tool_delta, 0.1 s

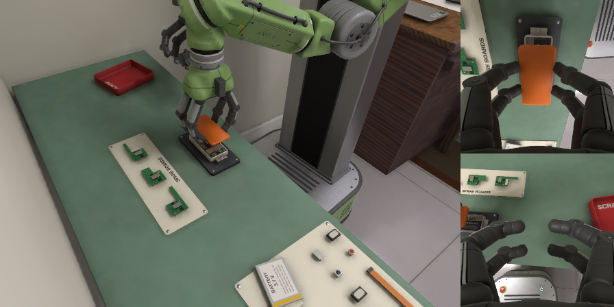R -126 383 718, -50 75 -44, -65 0 76, 27, tips 18 -22 131, 18 21 131, -18 21 131, -18 -22 131. L -40 432 538, -2 100 1, 81 1 59, 39, tips 18 27 146, 18 -28 146, -18 -28 146, -18 27 146. Base. Camera 503, 1 69 73, 100 -1 0

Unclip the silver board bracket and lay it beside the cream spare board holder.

R500462514499483502499t500500500i500500500m500500500r500500500 L455495484501512497485t500482494i500527491m500526490r500475492 B500500500
